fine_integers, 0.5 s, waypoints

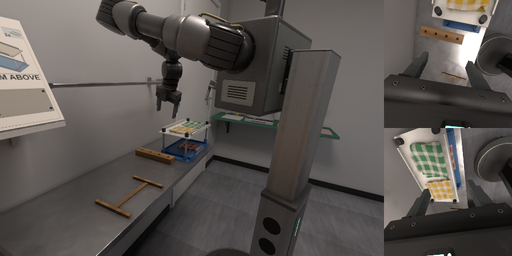R 453 -230 330, 20 22 -96, -91 -32 -27, 79. L 440 141 300, 31 -14 -94, -91 -32 -25, 80. Base. Camera -271 707 487, 66 -70 -28, -71 -70 7
45320,-23000,32984,-23377,16196,-640,7854,44009,14119,29983,-24429,17862,-5251,8046,0,0,0

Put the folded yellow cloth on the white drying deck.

done
